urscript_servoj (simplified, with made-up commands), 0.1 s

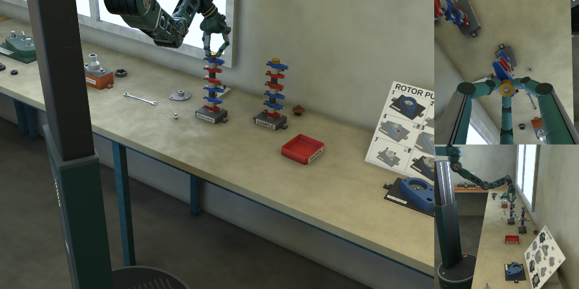R joints -48 49 62 -37 -93 -119, 504 375 277, 0 0 -100, -94 35 1, 24, tips 0 -21 152, 17 10 152, -18 10 152. Torso joints 813. Base. Camera -299 -1302 1037, 38 76 -53, 90 -43 2
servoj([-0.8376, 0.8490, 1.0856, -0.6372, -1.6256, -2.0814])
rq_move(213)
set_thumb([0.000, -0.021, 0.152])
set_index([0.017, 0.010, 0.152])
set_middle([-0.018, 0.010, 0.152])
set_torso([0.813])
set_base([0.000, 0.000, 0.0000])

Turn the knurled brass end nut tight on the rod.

servoj([-0.8467, 0.9798, 0.8109, -0.7107, -1.7749, -1.6724])
rq_move(238)
set_thumb([0.000, -0.018, 0.151])
set_index([0.013, 0.007, 0.151])
set_middle([-0.014, 0.008, 0.151])
set_base([0.000, 0.000, -0.0002])
